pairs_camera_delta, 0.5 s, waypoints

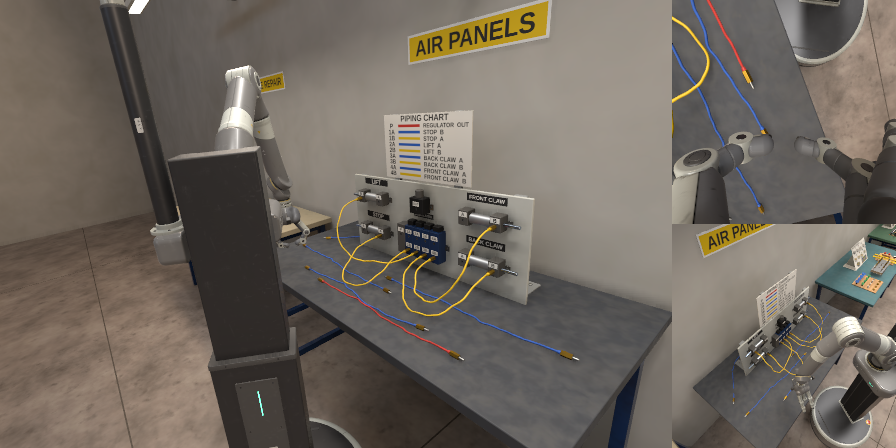R -184 93 1537, 16 94 29, -97 20 -12, 24, tips 0 -25 158, 30 125 157, 0 23 160, -30 124 158. Base. Camera 701, -10 -95 -31

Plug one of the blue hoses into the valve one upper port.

position x=+1 y=+0 z=+0 rotation rx=+0.0 ry=+0.0 rz=+0.1 grip=-1 thumb thumb_x=+0 thumb_y=-1 thumb_z=+0 index index_x=+0 index_y=+1 index_z=+0 middle middle_x=+0 middle_y=+0 middle_z=+0 ring ring_x=+0 ring_y=+0 ring_z=+0 | base forward=+49 left=+0 turn_left=+0.1
